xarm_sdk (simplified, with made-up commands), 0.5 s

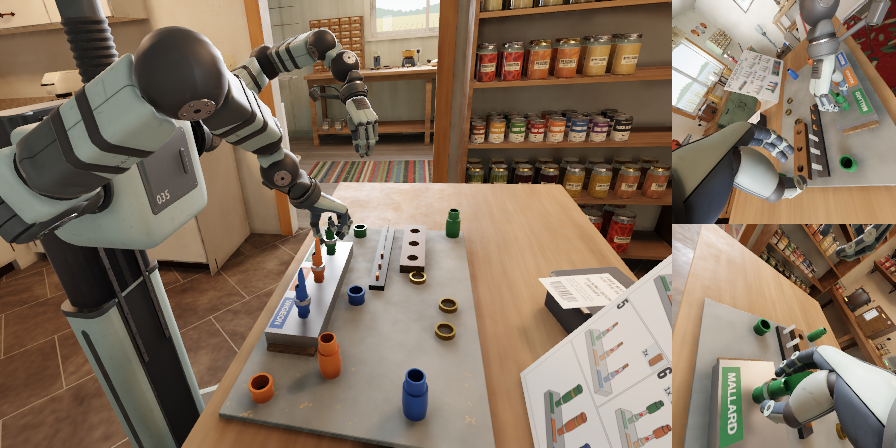R 394 104 80, -3 1 -100, 74 68 -1, 31, tips 12 18 104, 20 61 105, 5 62 105, -9 34 55. L 438 279 216, 1 0 -100, -56 83 0, 27, tips 12 -19 105, 20 -59 105, 5 -59 105, -8 -34 56. Base. Camera 589 -563 460, -23 86 -45, 97 22 -8
right.set_servo_cartesian([394.3, 103.6, 80.1, -179.4, -1.5, 132.5])
right.set_gripper_position(329)
right.move_thumb(12.2, 17.7, 104.2)
right.move_index(20.0, 61.3, 104.9)
right.move_middle(5.4, 61.7, 104.9)
right.move_ring(-8.5, 33.9, 55.5)
left.set_servo_cartesian([437.9, 279.0, 216.5, -179.8, 0.5, -145.7])
left.set_gripper_position(287)
left.move_thumb(12.2, -19.0, 104.6)
left.move_index(20.2, -58.7, 105.1)
left.move_middle(5.2, -58.8, 104.8)
left.move_ring(-8.4, -34.1, 55.6)
base.move(0.0, 0.0, 0.0)

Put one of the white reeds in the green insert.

right.set_servo_cartesian([394.1, 102.8, 155.3, -179.4, -1.5, 132.5])
right.set_gripper_position(330)
right.move_thumb(12.4, 17.5, 104.2)
right.move_index(20.0, 60.5, 104.9)
right.move_middle(5.4, 61.8, 104.8)
right.move_ring(-8.5, 33.9, 55.6)
left.set_servo_cartesian([437.8, 279.1, 216.5, -179.8, 0.5, -145.7])
left.set_gripper_position(285)
left.move_thumb(12.4, -18.6, 104.6)
left.move_index(20.2, -58.0, 105.1)
left.move_middle(5.2, -58.1, 104.8)
left.move_ring(-8.4, -34.3, 54.9)
base.move(0.1, 0.0, 0.0)
